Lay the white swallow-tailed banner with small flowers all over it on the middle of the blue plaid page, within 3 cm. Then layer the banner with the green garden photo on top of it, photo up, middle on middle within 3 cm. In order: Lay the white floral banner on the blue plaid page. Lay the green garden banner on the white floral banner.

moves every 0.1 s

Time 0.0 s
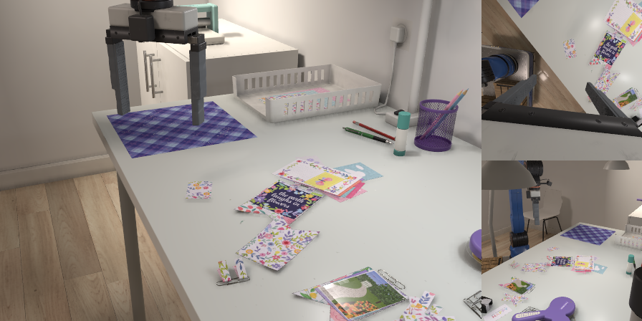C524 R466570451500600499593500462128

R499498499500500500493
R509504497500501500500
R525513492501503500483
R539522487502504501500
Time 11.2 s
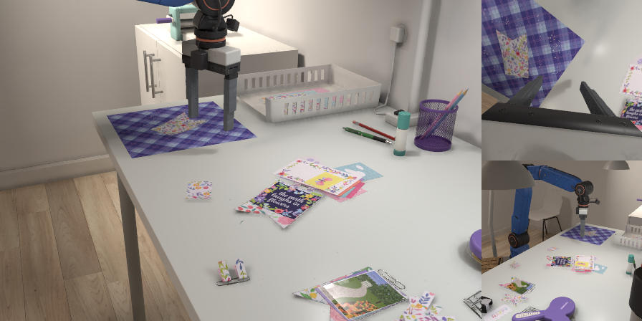C524 R484599521498600503575504434098

R517498442498505499503
R516498442498505499500
R517499441499505500500
R517498441499505499500
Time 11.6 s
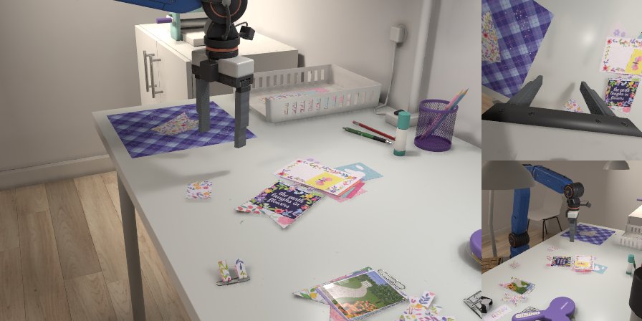C524 R491599497498600502570503428100

R517498441499505499500
R516497442499505499500
R517498442499505500500
R517498442499505500500
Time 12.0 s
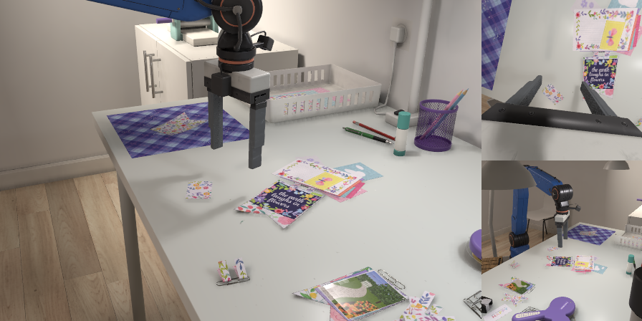C524 R497599477499600502565503424101

R517498442499505499500
R516498442499505499500
R516498442498505499500
R516499441498505500500
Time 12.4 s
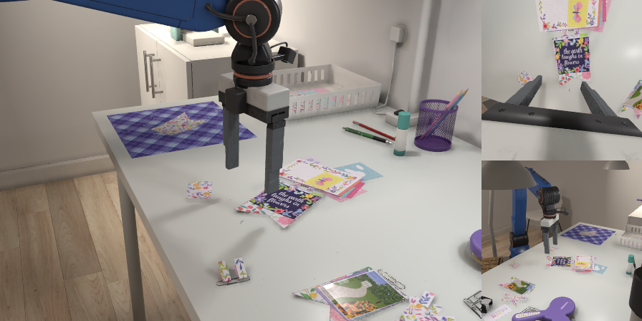C524 R505599450499600501559502419101

R516498441499505499500
R517498441499505499500
R517497442499505499500
R517498442499505500500
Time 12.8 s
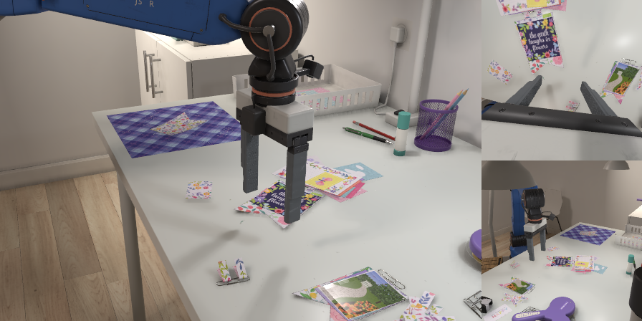C524 R512599426500600501553501415101

R516498441499505500500
R516499442499505500500
R516500442499504499500
R517502442499503499500
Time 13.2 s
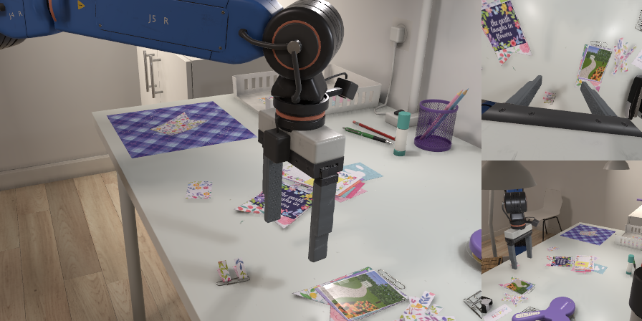C524 R518599403500600501548501412101

R516504443
R514507452
R510508463
R505505479
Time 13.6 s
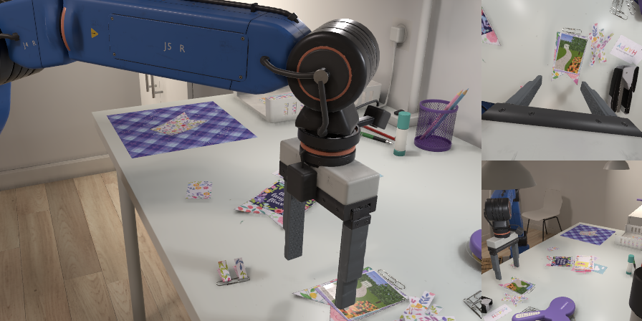C524 R524603385500600501547501412101

hold
hold
hold
hold
hold
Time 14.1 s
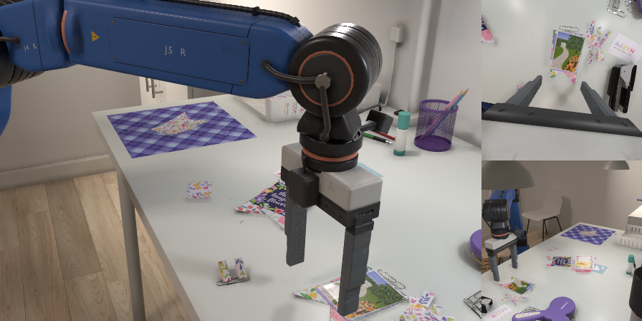C524 R524603384500600500547500412101

R499498500
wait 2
R500507500
R500517501
R500522501
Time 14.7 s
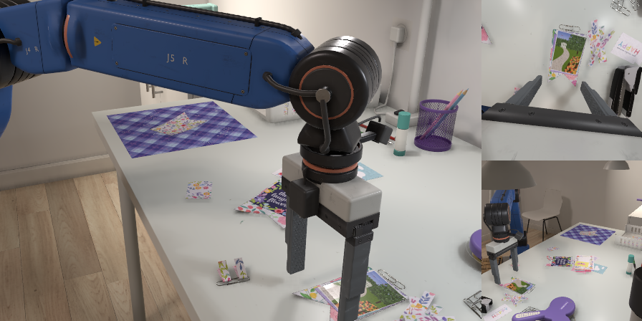C524 R524608384500600500547500412101

R500519500
R499514499
R499510499
hold
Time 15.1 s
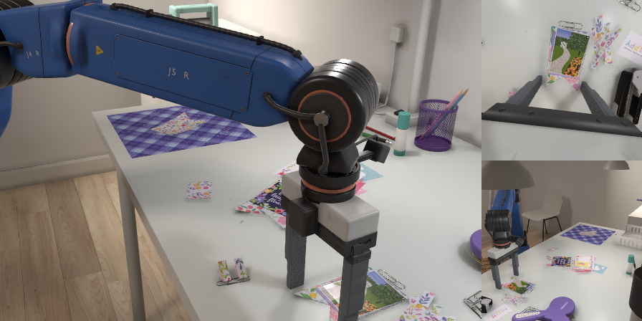C524 R524613384500600500547500412100

hold
R499500500501500501495
R499498500501500500478
hold
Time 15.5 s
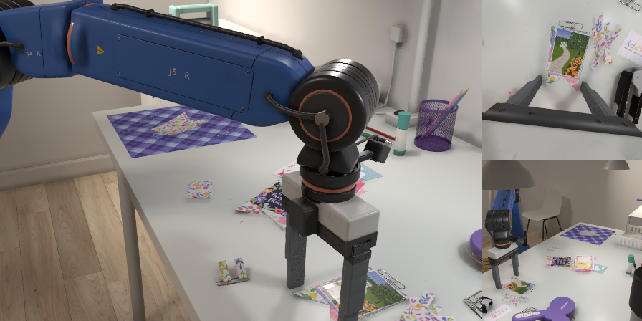C524 R524613384500600500547500412101

hold
hold
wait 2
R499497500
R499491500
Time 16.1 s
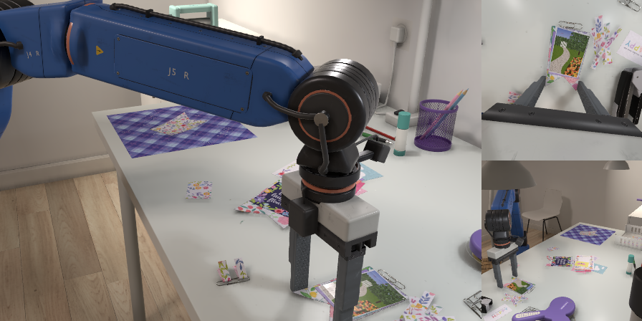C524 R524613384500600500547500412082

R499484500
R499479499
R499480499
R499487499
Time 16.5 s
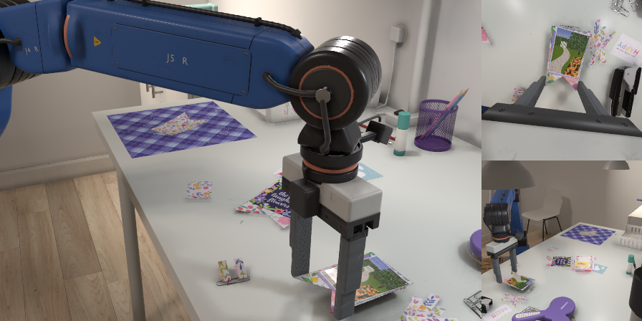C524 R524606384500600500547500412082

hold
R499498500
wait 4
R498498499
hold
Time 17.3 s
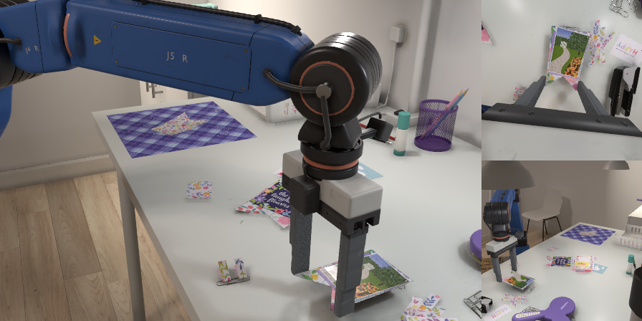C524 R524606384500600500547500412082

hold
R499498499
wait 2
R493489514500499500500
R486480529500497500500
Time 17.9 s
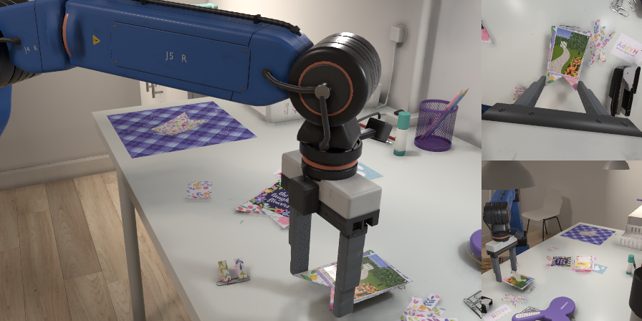C524 R524605386500600501548501412082

R480477543500496500500
R478483547501496501500
R477490551502496501500
R476493552502495501500
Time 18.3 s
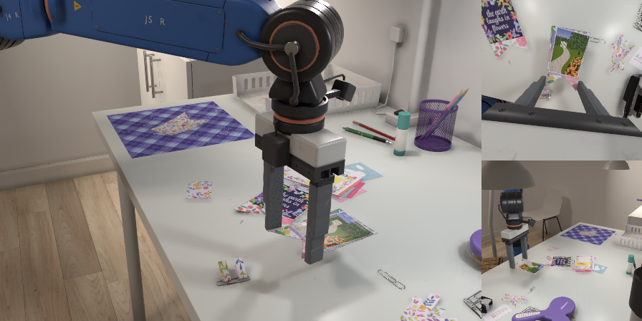C524 R516599404500600501552501415082

R476496552502495501500
R476497552502495501500
R476498552502496500500
R476497553502496500500
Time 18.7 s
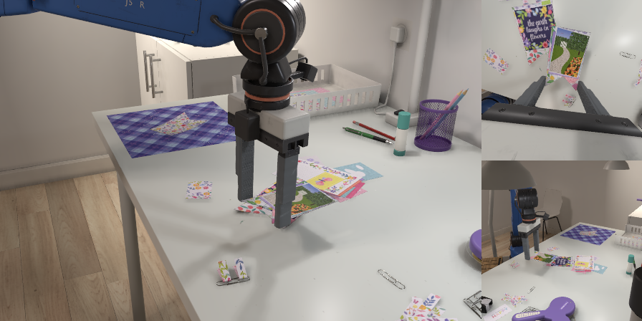C524 R506598426499600502558503419082

R476497552501496500500
R476498552501495501500
R476498552502495501500
R476498552502495501500
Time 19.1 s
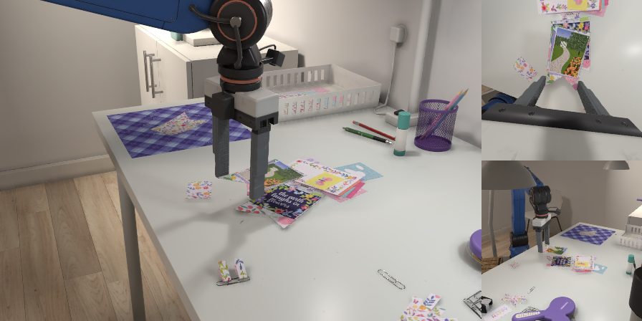C524 R497598447498600503563503423082

R476498552502496501500
R476497552502496501500
R476497552502496501500
R476498552502495501500
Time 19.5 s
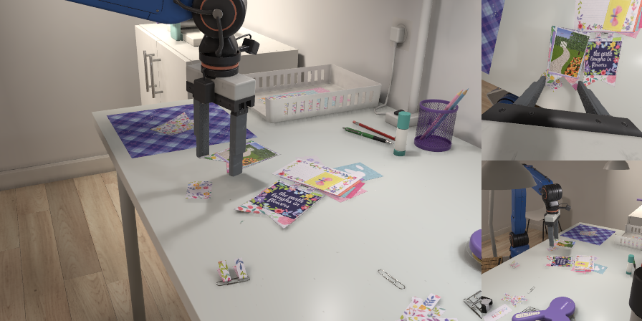C524 R488598469497600504568505427082

R476498552502495501500
R476498551502495501500
R476497552502496500500
R476498552502496500500
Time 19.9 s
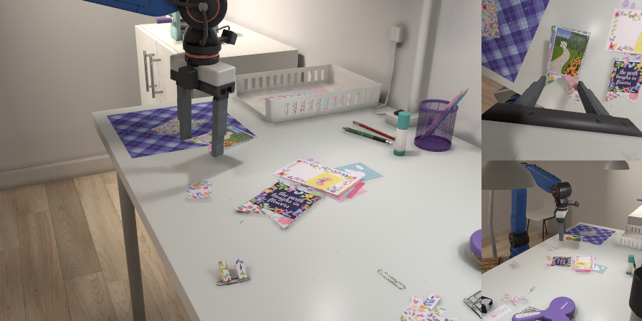C524 R479598490496600505572507431082

R476497552501496501500
R476497552501495501500
R477498552502495501500
R477498552502495501500
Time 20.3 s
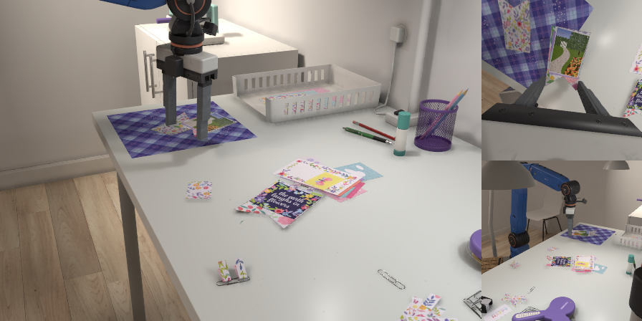C524 R469598512495600506577508436082

R476499552502496501500
R476499552502496501500
R476502551
R478506549
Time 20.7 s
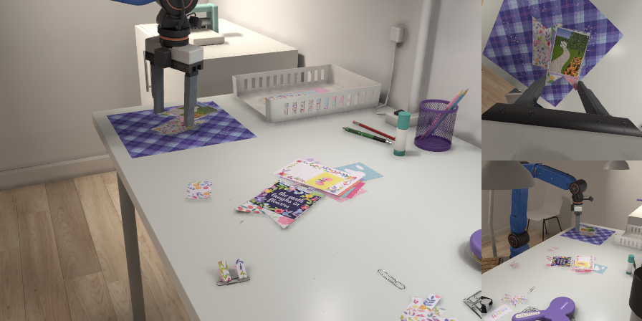C524 R460599533493600506580509440082

R481509542
R486509532
R492505518
hold
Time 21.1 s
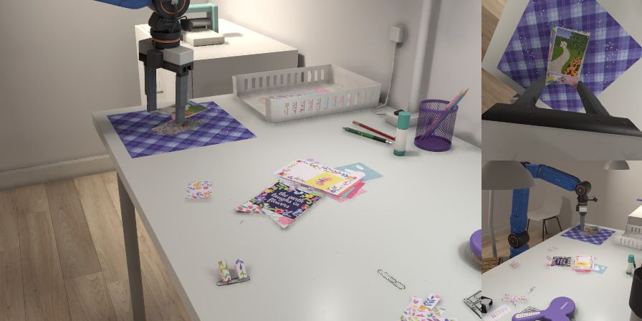C524 R454603546493600507580510440082

R499498500
hold
hold
R499509499
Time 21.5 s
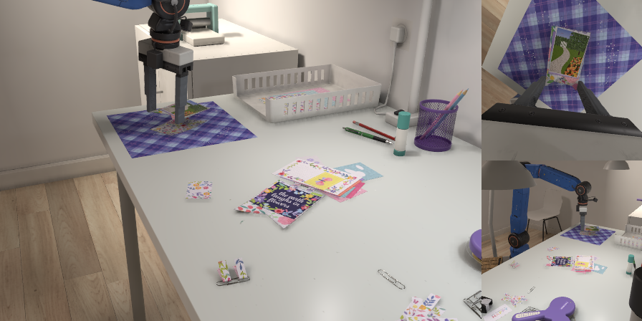C524 R454603547493599507580510440082

R499518499
R499520499
R499513499500500500516
R499506500
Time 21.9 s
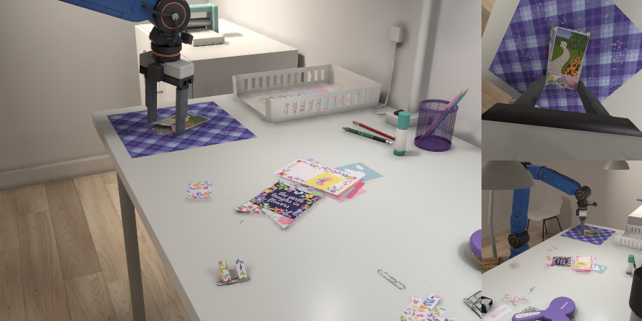C524 R454611546493599507580510440082

hold
hold
hold
hold
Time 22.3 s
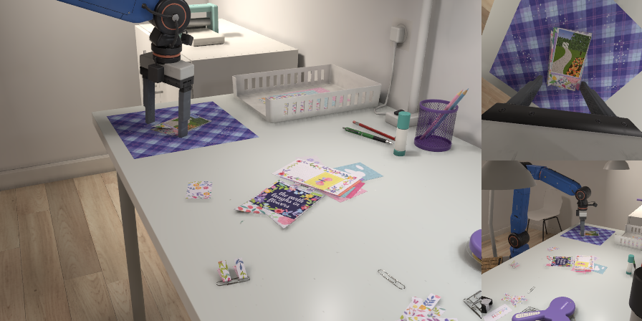C524 R454611547493599507580510440098

R499483499
R499468499499500499500
R500456498497500497500
R500455498495500495500
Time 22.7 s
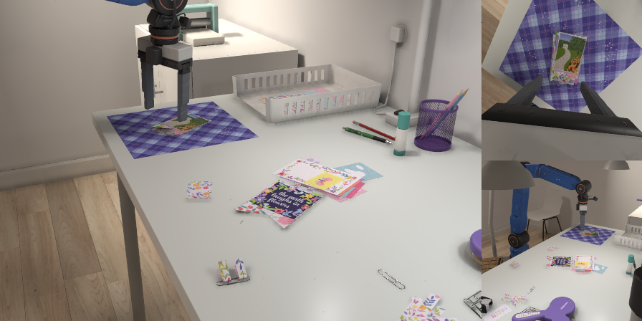C524 R455599546495600505580507440098

R500459498495500495500
R499468499496500496500
R500483499
hold
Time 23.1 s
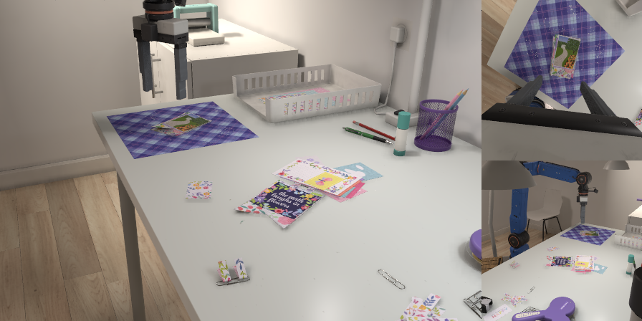C524 R455589546500600500580500440098

hold
hold
hold
hold
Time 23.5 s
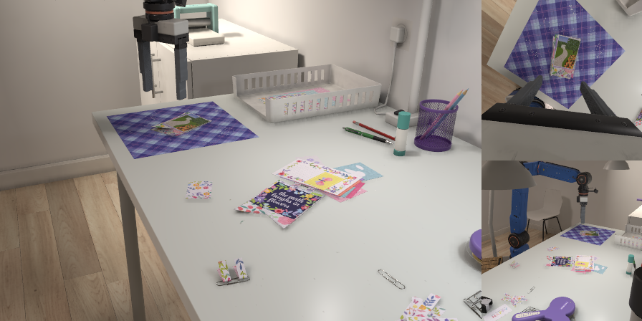C524 R455589546500600500580500440098

hold
hold
hold
hold
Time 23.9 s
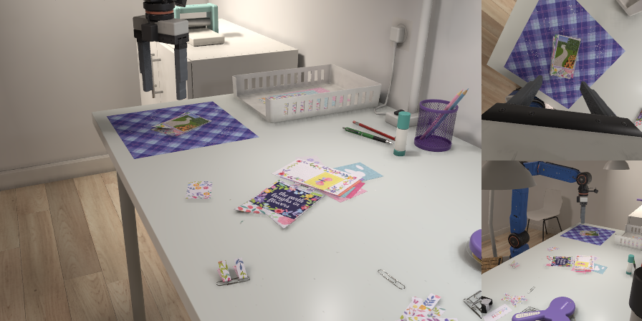C524 R455589546500600500580500440098

done
